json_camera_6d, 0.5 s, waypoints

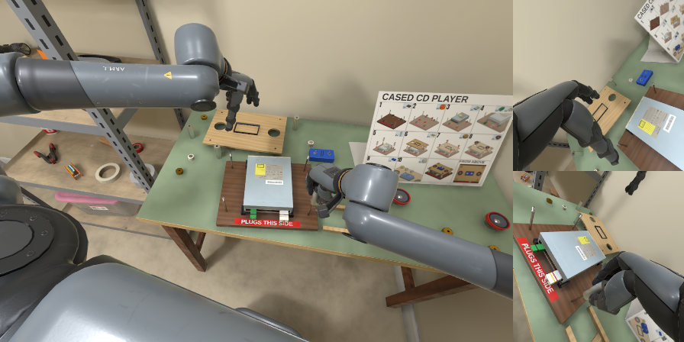R 162 64 617, 6 57 82, -36 -75 55, 12, tips 17 30 123, 25 61 124, 6 56 124, -14 43 56. L -39 -153 601, -1 61 80, -48 70 -54, 96, tips 17 13 122, 29 -106 123, 6 -107 125, -13 -40 67. Base. Camera 1494, 0 -60 -80
{"right": {"position": [0.162, 0.064, 0.617], "rotation": [-0.932, 0.326, -0.159, -0.358, -0.754, 0.551], "gripper": 0.012, "thumb": [0.017, 0.030, 0.123], "index": [0.025, 0.061, 0.124], "middle": [0.006, 0.056, 0.124], "ring": [-0.014, 0.043, 0.056]}, "left": {"position": [-0.039, -0.153, 0.601], "rotation": [0.879, 0.385, -0.282, -0.477, 0.697, -0.536], "gripper": 0.096, "thumb": [0.017, 0.013, 0.122], "index": [0.029, -0.106, 0.123], "middle": [0.006, -0.107, 0.125], "ring": [-0.013, -0.040, 0.067]}, "base": [0.000, 0.000, 0.000]}

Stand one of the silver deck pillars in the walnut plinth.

{"right": {"position": [0.162, 0.081, 0.639], "rotation": [-0.932, 0.326, -0.159, -0.358, -0.754, 0.551], "gripper": 0.000, "thumb": [0.017, 0.046, 0.118], "index": [0.024, 0.052, 0.121], "middle": [0.006, 0.046, 0.119], "ring": [-0.014, 0.043, 0.056]}, "left": {"position": [-0.039, -0.153, 0.601], "rotation": [0.879, 0.385, -0.282, -0.477, 0.697, -0.536], "gripper": 0.096, "thumb": [0.017, 0.013, 0.122], "index": [0.029, -0.105, 0.124], "middle": [0.006, -0.107, 0.125], "ring": [-0.013, -0.040, 0.067]}, "base": [0.000, 0.000, 0.000]}
